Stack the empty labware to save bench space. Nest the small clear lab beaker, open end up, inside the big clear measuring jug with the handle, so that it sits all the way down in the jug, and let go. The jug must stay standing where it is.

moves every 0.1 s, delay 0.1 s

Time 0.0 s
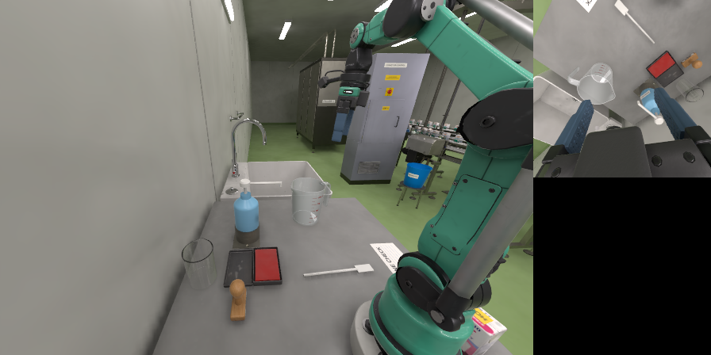C524 R545522354494600505446501416076

hold
R494502498500498500500
R485505495500495500500
R475508492500490499500
R467511490500485499500
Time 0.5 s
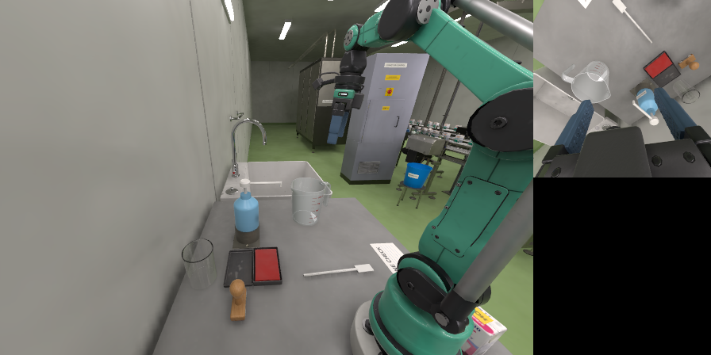C524 R540524353494600505451501413076

R465512489500483500500
R467512490500482500500
R471511491500482499500
R473510491500482499500
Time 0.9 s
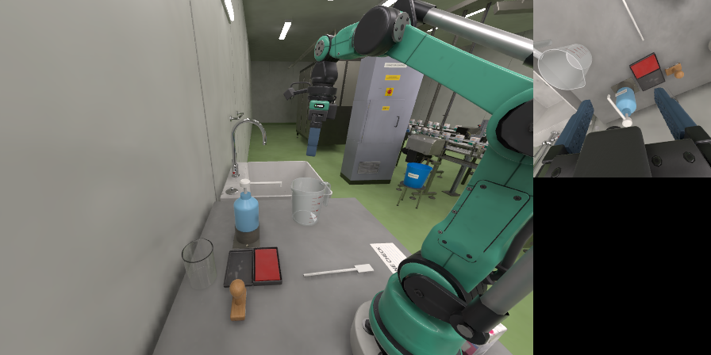C524 R526529348495600503476502403076

R474510492500482500500
R474510492500482500500
R476510492500483500500
R476510492500482500500
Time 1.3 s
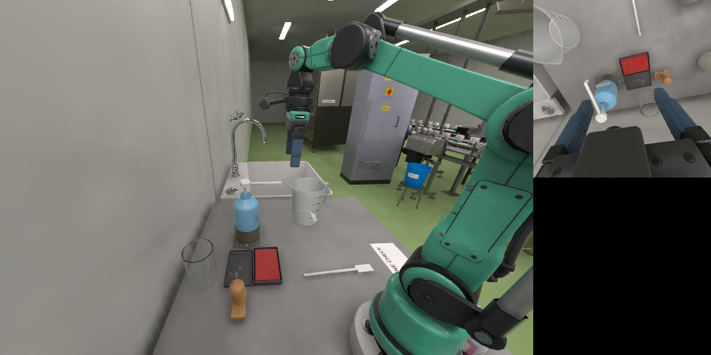C524 R514533345495600502503502400076

R477510493500482499500
R478510493500483499500
R478511493500482500500
R478511493500482500500
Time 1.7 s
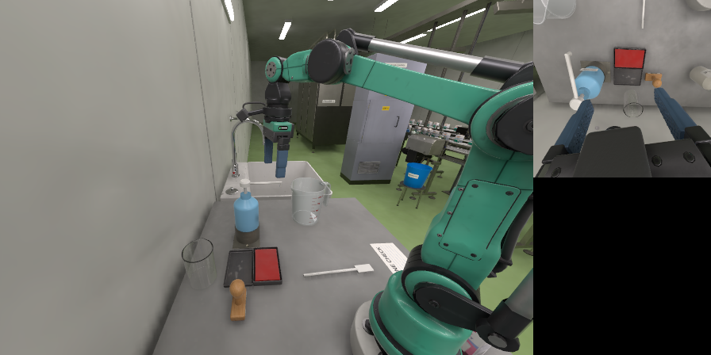C524 R503539341496600501533502406076

R478511493500482499500
R479511494500482499500
R478512494500482499500
R478512493501483500500
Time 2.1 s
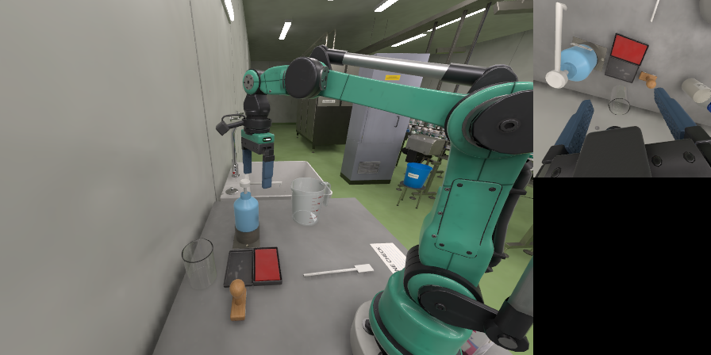C524 R494543339497600500555502417076

R478513493501483500500
R478514493500482499500
R477515493500482499500
R477516493500482500500
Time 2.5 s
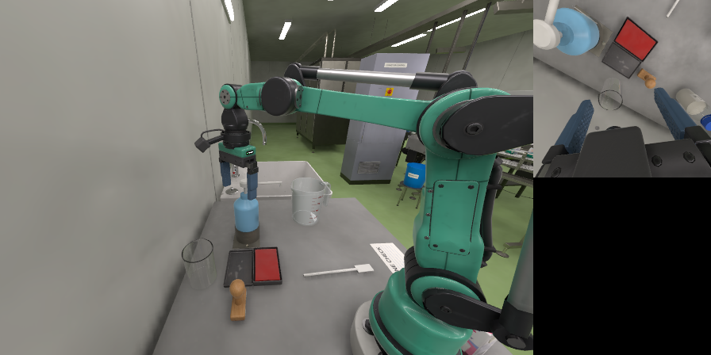C524 R483550335498600500577501437076

R476518493500482500500
R475520492500482499500
R474524492500482499500
R473529492500483499500
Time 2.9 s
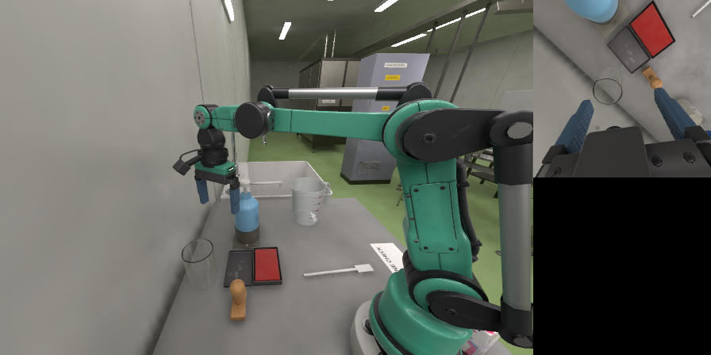C524 R472559332500600500592500460076

R475532492500486500500
R479532493500491500500
R484528495500495500500
R491520497
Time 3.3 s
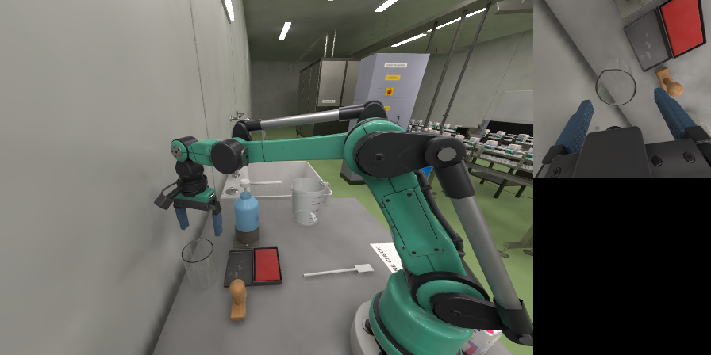C524 R463571329500600500597500475076

R495512499
hold
R500500500
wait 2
R499505498
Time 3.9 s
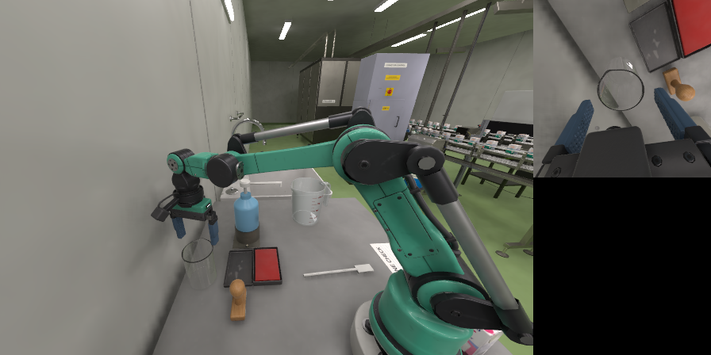C524 R461576329500600500597500475076

R497513496
R497518496
R499520499
R500517500
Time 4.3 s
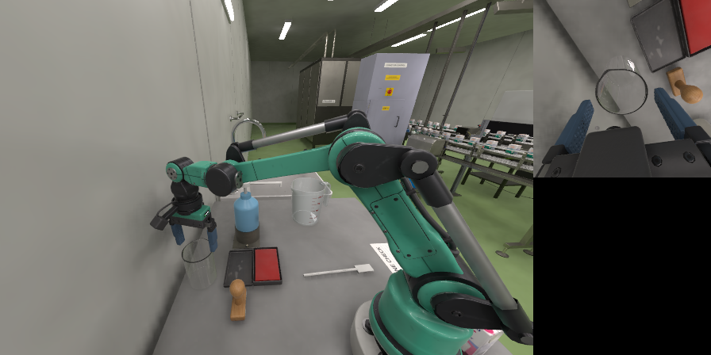C524 R460582328500600500597500475076

R500513500
R500508500
hold
hold
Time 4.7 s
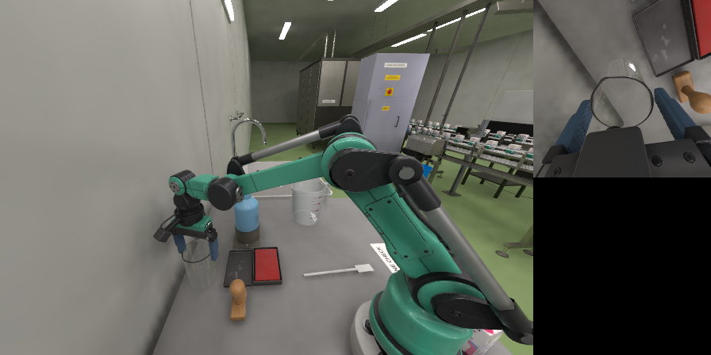C524 R460587328500600500597500475076

R500500500500500500494
hold
hold
R500499500500500500494
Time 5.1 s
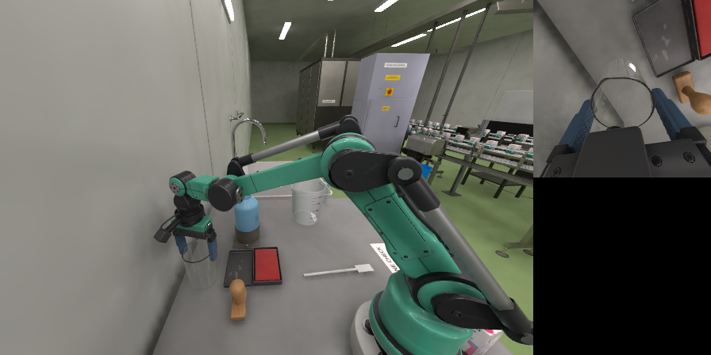C524 R460587328500600500597500475070

hold
R500500500
hold
R501493500500500500494
R502482500
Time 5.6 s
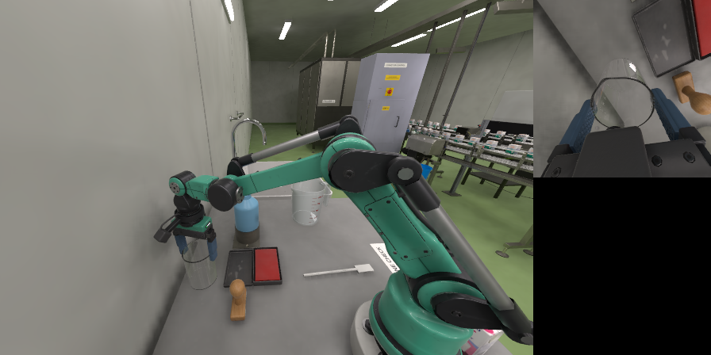C524 R460586328500600500597500475069

R508470499
R517459498
R526458498
R535461498
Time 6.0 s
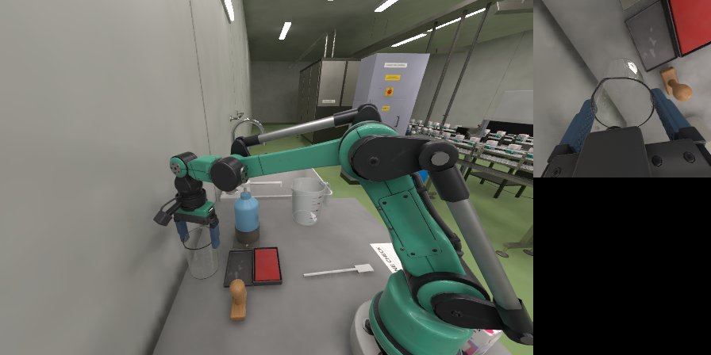C524 R466571327500600500597500475069

R541468500
R547472502
R549477504
R550482507
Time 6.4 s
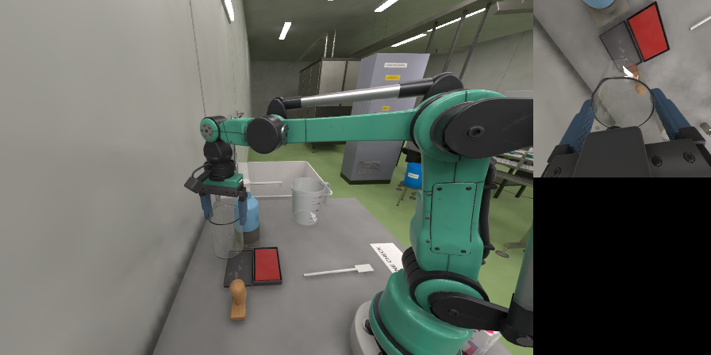C524 R485558327500600500597500475069

R551485511
R549487515
R548489519
R547491523
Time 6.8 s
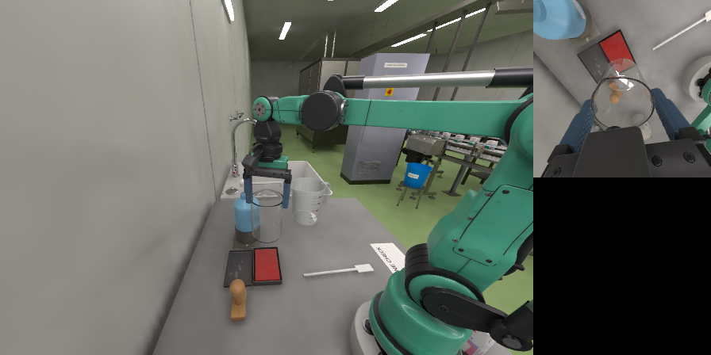C524 R506551332500600500597500475069

R546492529
R543493534
R537494539
R532495543
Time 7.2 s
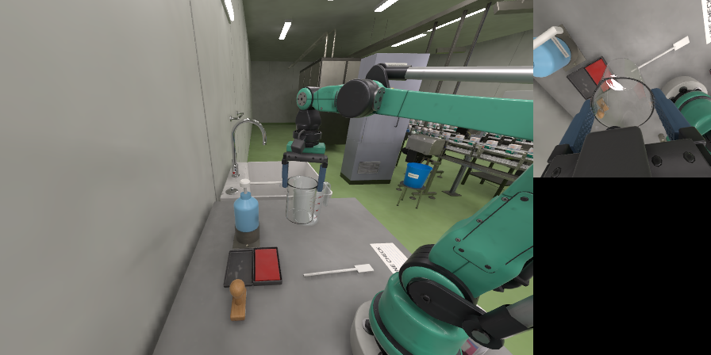C524 R524548343500600500597500475069

R527496547
R522497550
R517497553
R512498555
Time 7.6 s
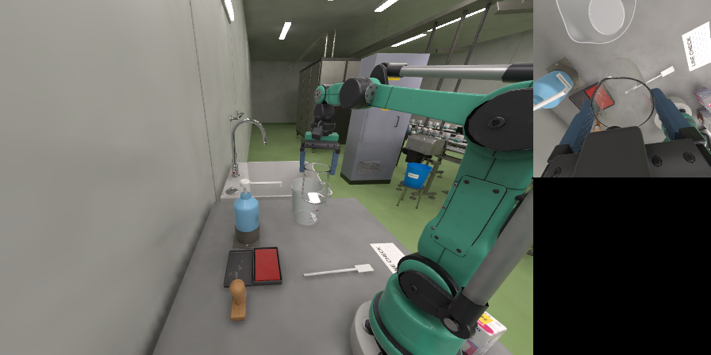C524 R537546365500600500597500475069

R506499552
R502499548
R500500537501500500500
R499501525503500500500
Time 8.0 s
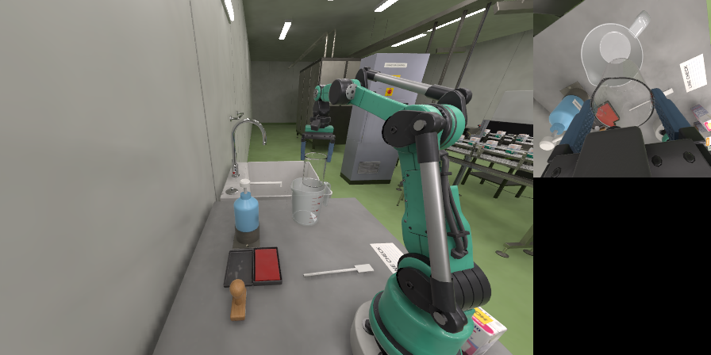C524 R540545386500600500597500475069

R499501514503500501500
hold
hold
R499502500
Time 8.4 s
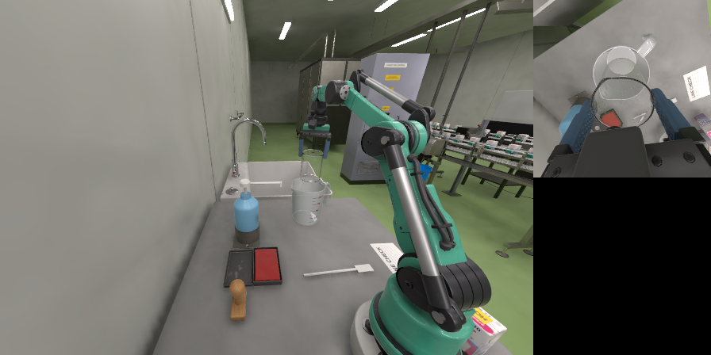C524 R540545391499600503597502475069

R498512499499500499500
R497523498497500499500
R497535497
R499543497
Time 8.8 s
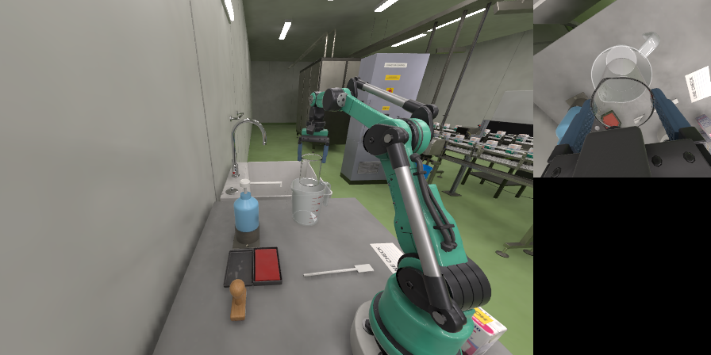C524 R539553390500600500597500475069

R500547498
R500545499
R500541500
R500537500
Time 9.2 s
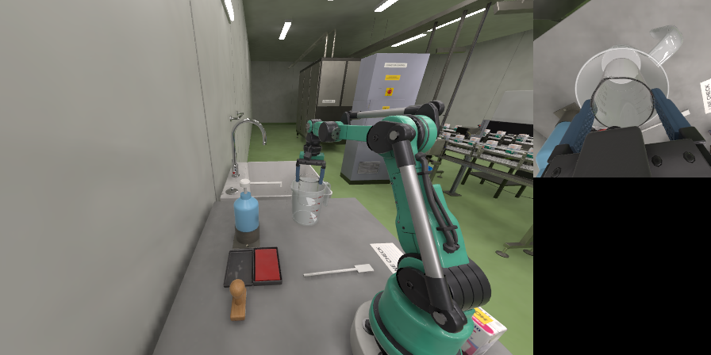C524 R539571390500600500597500475069

R500528500
R500518500
R500512500
R500508500
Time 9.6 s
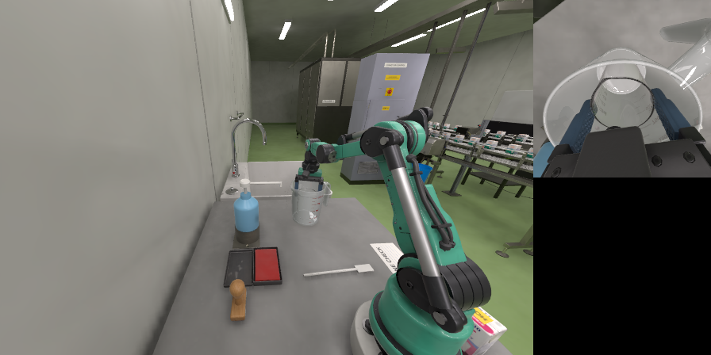C524 R539584390500600500597500475069

R500504500
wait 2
R500501500500500500510
R500501500500500500506
hold
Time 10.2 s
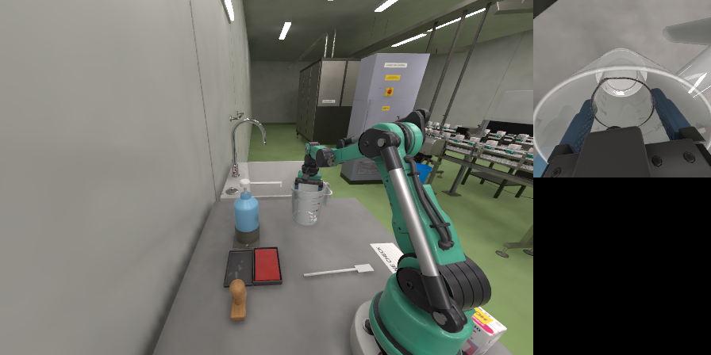C524 R539586389500600500597500475069

hold
R500495501
R500485501
R500473500
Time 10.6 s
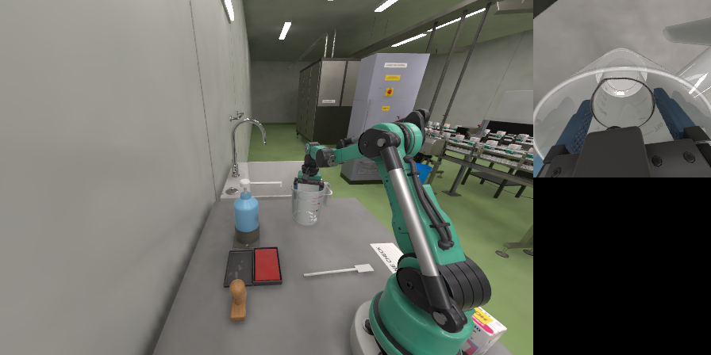C524 R539585390500600500597500475075

R500462500
R500456499
R500454498
R501458494
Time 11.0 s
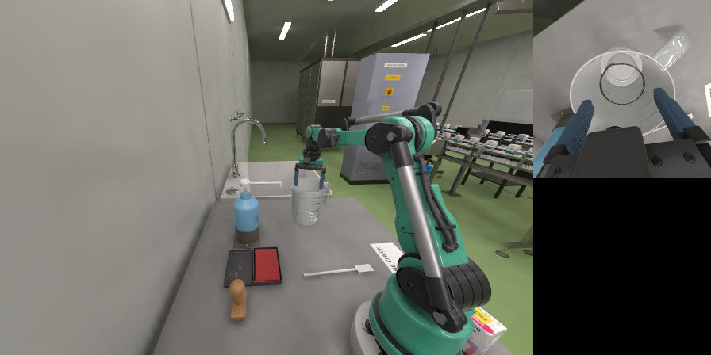C524 R539567389500600500597500475075

R502463489
R503471487
R502482489
R501490492
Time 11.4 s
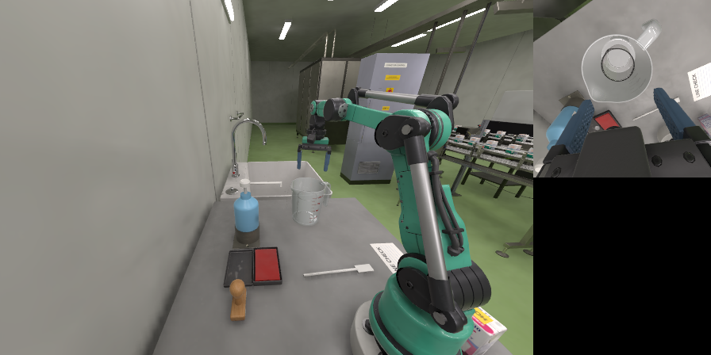C524 R540554385500600500597500475075

hold
hold
R500500500
hold
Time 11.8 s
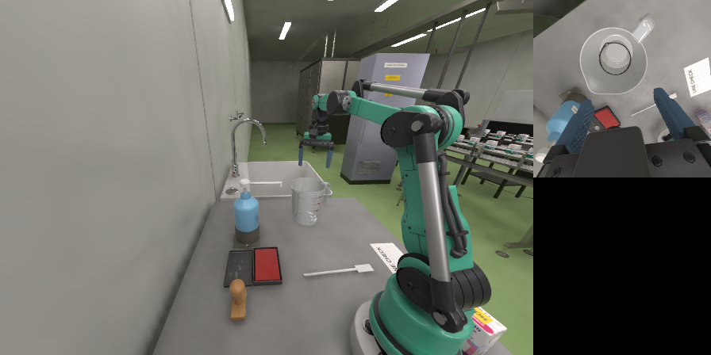C524 R540551383500600500597500475075

hold
hold
hold
hold
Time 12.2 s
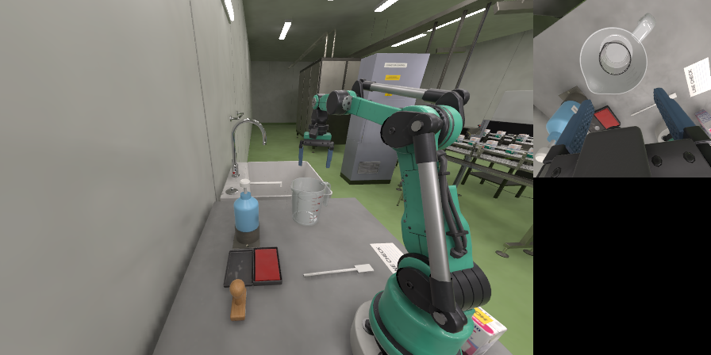C524 R540551383500600500597500475075

hold
hold
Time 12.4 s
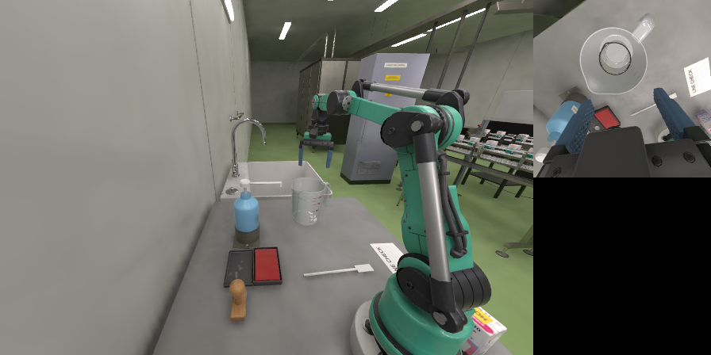C524 R540551383500600500597500475075

hold
hold
hold
hold
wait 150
done
